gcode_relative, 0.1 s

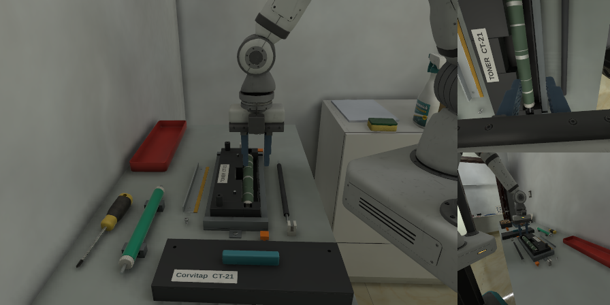R 256 358 96, -1 0 -100, -46 -89 1, 34. Base. Camera -323 661 422, 84 -35 -43, -39 -92 -2

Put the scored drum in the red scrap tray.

G91 G1 X8.0 Y-0.1 Z-12.0
